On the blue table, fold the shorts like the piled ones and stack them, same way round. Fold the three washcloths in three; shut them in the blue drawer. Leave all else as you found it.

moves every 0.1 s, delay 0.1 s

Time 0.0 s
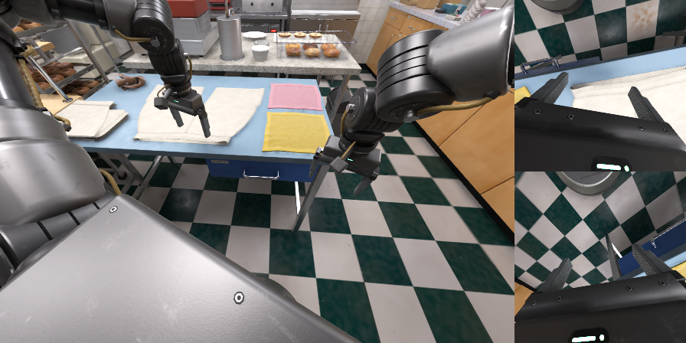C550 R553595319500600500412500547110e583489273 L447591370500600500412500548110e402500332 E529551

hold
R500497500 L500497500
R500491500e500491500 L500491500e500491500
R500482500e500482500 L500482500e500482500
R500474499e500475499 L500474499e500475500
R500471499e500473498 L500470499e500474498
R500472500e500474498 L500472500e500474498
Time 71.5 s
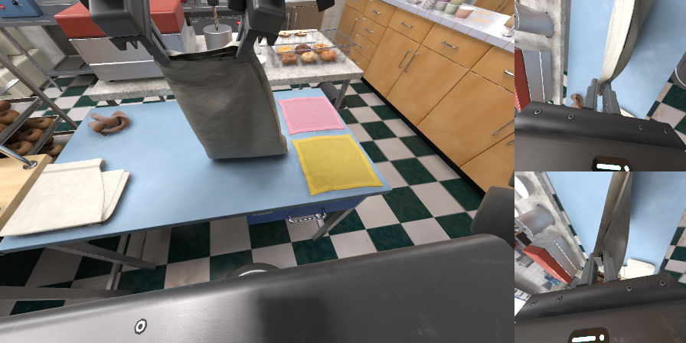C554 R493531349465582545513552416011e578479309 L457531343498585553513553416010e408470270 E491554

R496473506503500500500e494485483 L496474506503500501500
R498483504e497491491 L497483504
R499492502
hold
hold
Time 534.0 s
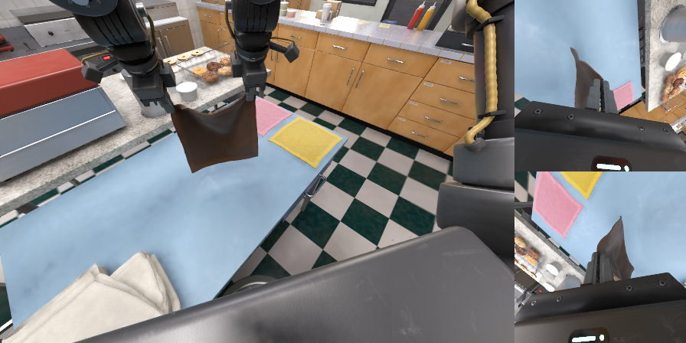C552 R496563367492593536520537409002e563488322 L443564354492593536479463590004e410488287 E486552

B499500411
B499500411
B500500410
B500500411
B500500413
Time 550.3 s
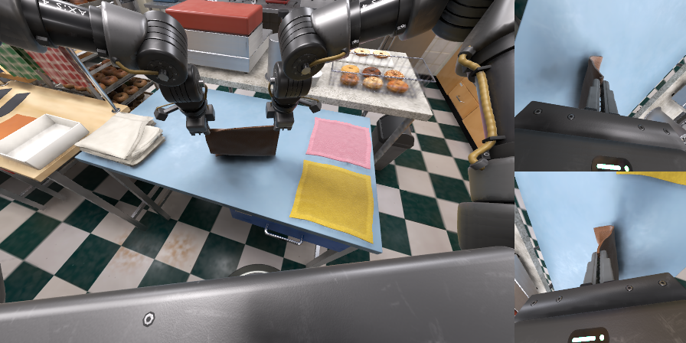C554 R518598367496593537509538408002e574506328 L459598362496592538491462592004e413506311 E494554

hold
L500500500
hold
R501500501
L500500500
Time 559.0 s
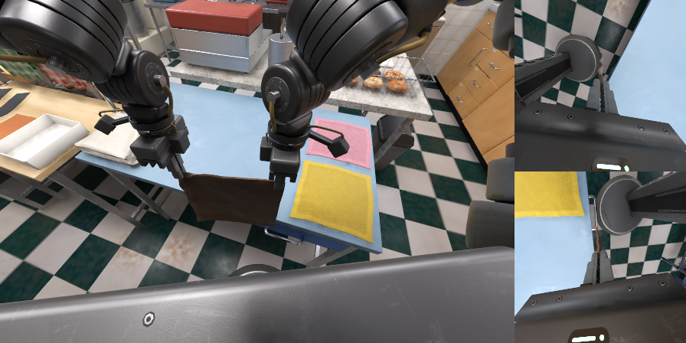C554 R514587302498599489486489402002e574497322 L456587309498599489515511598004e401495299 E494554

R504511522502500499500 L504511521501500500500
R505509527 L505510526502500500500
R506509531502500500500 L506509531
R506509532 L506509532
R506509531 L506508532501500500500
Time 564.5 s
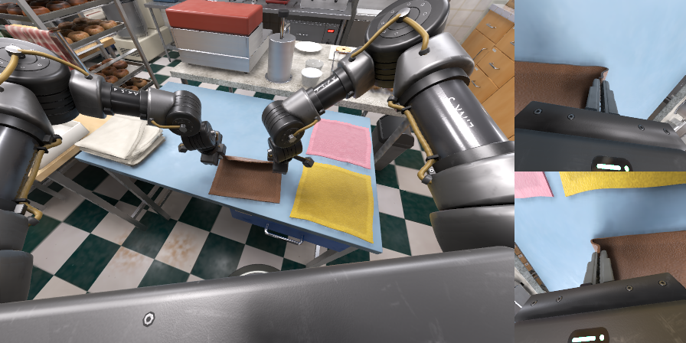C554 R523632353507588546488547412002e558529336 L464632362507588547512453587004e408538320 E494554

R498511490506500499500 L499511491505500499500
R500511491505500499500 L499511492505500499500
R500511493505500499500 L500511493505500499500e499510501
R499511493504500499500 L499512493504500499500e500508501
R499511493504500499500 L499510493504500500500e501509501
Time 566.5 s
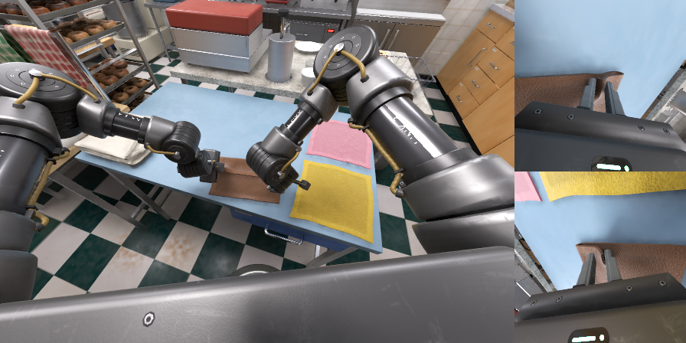C554 R522638345508582557489558419018e543536334 L463638354508582557511443581018e406544319 E494554

R499496494 L499496494
hold
hold
hold
hold
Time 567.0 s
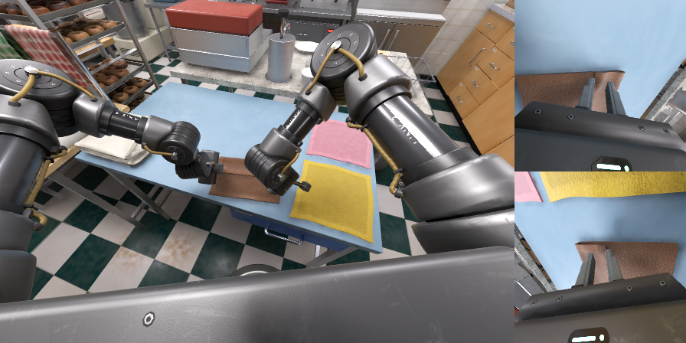C554 R521637343508582557488558419021e542535334 L463637353508582557511443581021e406543319 E494554

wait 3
R500496493496500501503 L499495492496500501500
R499492486492500502505e511485500 L497491485492500502504
R498488482489500502500e516481500 L497487480490500502500
R499489481489500502507 L497488479489500502507
R498491481488500502500 L497490479489500502500
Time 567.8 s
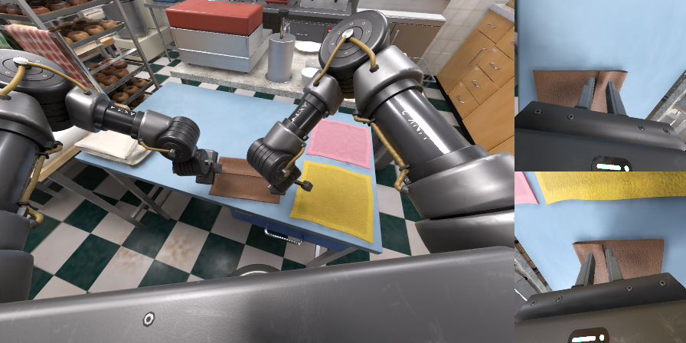C554 R521634338507587548487549414021e547530334 L462634347507587548512451586028e406537319 E494554

R498494481488500502509 L496494480488501502500
R498498481488500502500 L496499479488500502500
R498501479487500502500 L496502479487500502500e501492499
R498505478486500502500 L497504478486500502500
R497507477486500502500 L497506478486500502504
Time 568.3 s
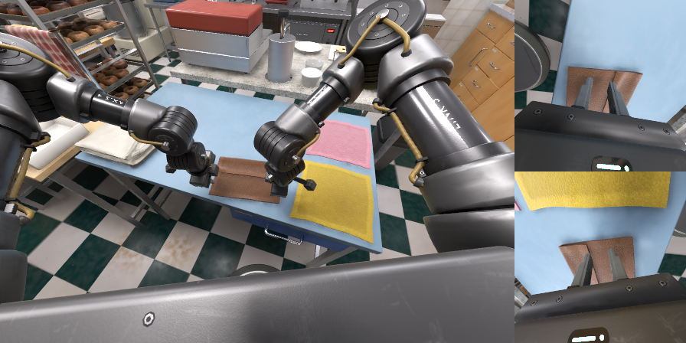C554 R520633329504595530486530406030e556528335 L460633337504595530514470594028e407532318 E494554

R497509477486500502500 L496509478486500502500
R497508479487500502503 L496509479487500502500
R498505486491500501500 L497505486491500502500
R499502494
hold
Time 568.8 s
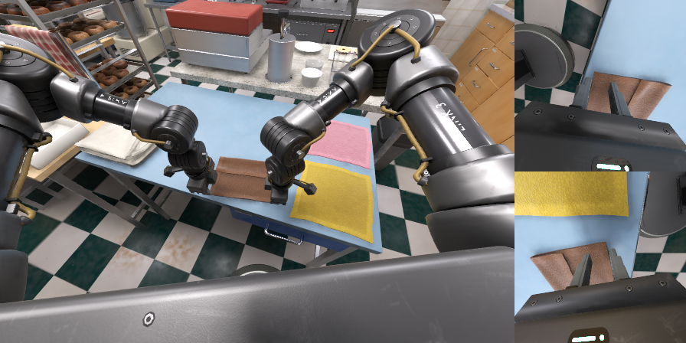C554 R519636320501599511486511402033e561532337 L459636328501599511514489598032e407534319 E494554

L500500500
hold
R500500500
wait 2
R500505500 L501505500500500499500
R499511501 L503511500
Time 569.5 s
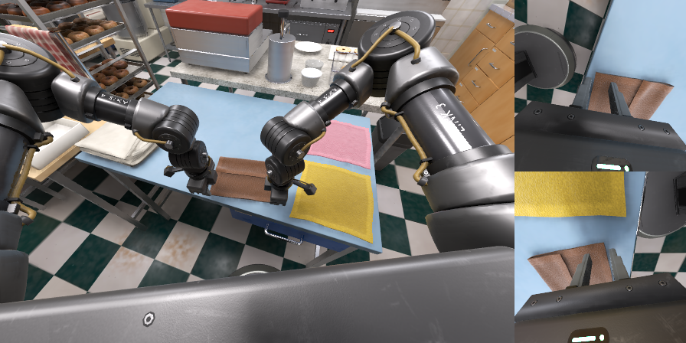C554 R519636320501599511486511402033e561533337 L459636328501599511514489598032e407534319 E494554

R499514502 L503515500
R499513502 L503514501
R500509501 L502509500
hold
hold
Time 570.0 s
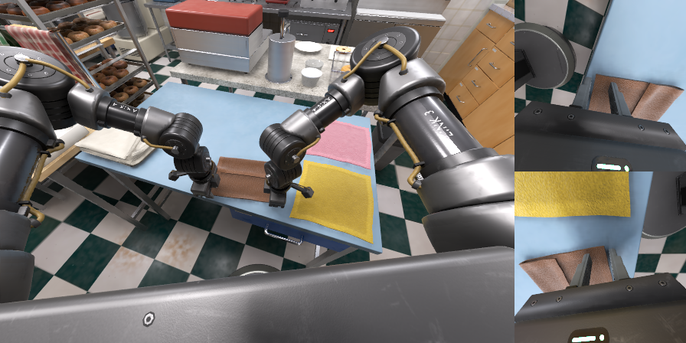C554 R518642320501599511486511402033e561538337 L460642328502599510514489598032e408539320 E494554

hold
hold
L500500501
R500501500 L500501501
R500502500 L500502500
R500503500 L500503500
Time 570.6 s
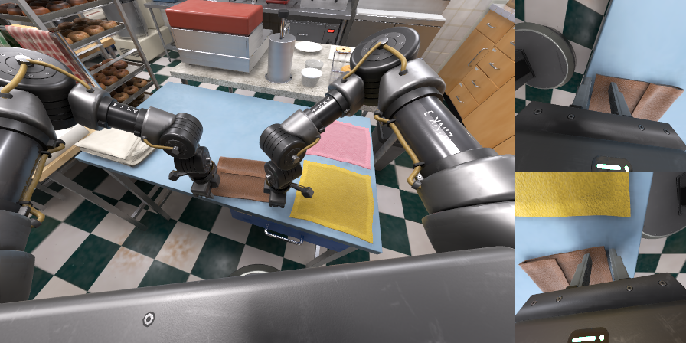C554 R518642320501599511486511402033e561538337 L460642328502599510514489598032e408539320 E494554

R499503500 L500503500
R499503500 L500503500
R500503500e498500500 L499503500
R500503500 L499503500
R500503500
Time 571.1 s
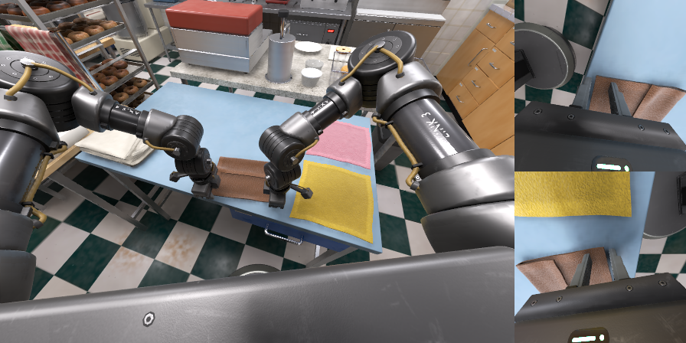C554 R518643320501599511486511402033e560539338 L460643328502599510514489598032e408540320 E494554

L500502500
R500500500 L500500500
hold
hold
hold
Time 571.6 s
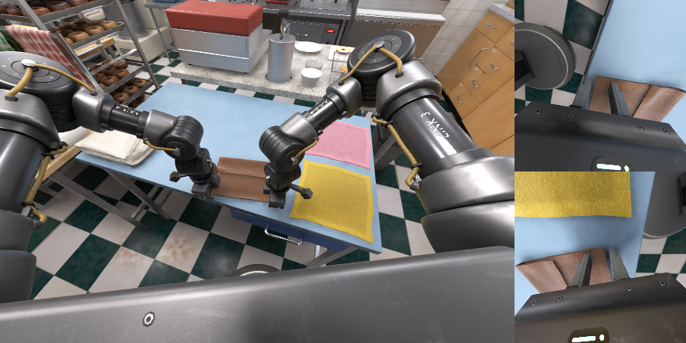C554 R518643320501599511486511402033e560539338 L460643329502599511514489598032e408540320 E494554

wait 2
R499501500497499500500 L500501500497500500500
R499501500494499501496 L500502500494500501496
R500501501495500501500
R501501502497500501492 L500501501498500501493
R501501502499500500500 L500501502
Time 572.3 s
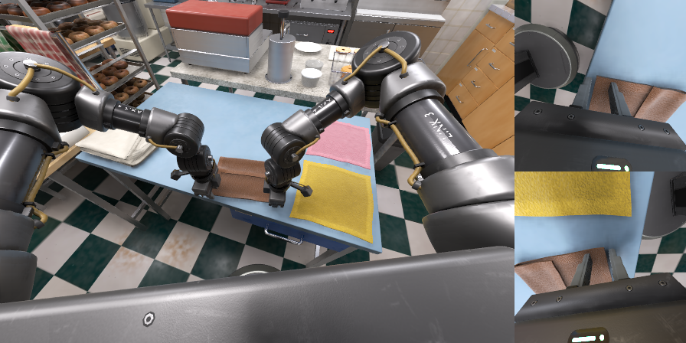C554 R518644321501600506486506401025e563539338 L460644329501600506514494599026e409541320 E494554

R500501502500500500495 L500501502499500500495
R500501503 L500501503
R500502503500500500496 L500502503500500500497
R501501503 L500502503
R501501502500500500497 L500501502500500500496
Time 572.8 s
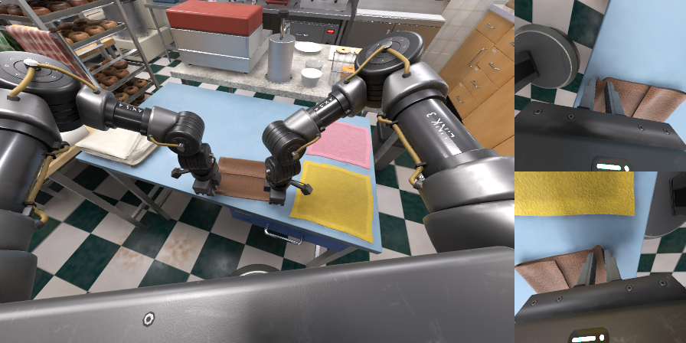C554 R518643322500600505486505401017e564539338 L460644330501600505514495599018e409541320 E494554

R501501503 L500501503
R500502503500500500496 L500502503500500500496
R500501503 L500502503
R500501502500500500497 L500501502500500500497
R501501503 L500501503
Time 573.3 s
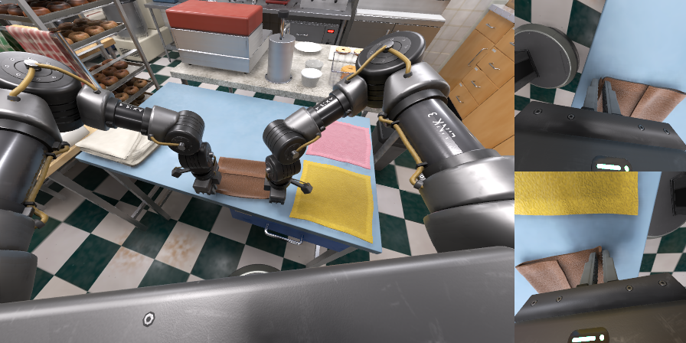C554 R518643323500600505486505401007e564539338 L460643331501600506514494599006e409541321 E494554

R500502503 L500502503500500500503
hold
R500501501
L500501501500500500497
R500501501500500499505
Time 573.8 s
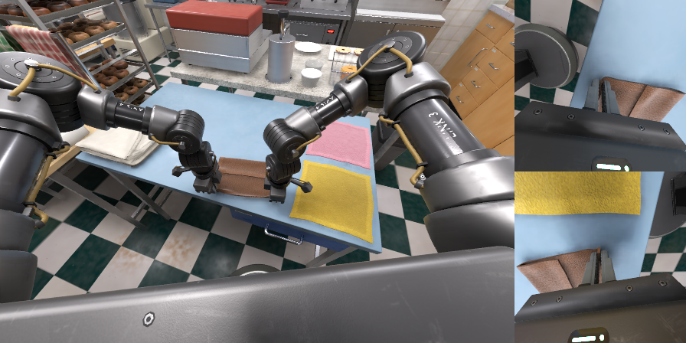C554 R519643323500600505486505401006e565539338 L460643332501600505514494599008e409541321 E494554

hold
L500502500500500500504
R500501500500500500497
R500500500 L500500500
R500500500500500500497
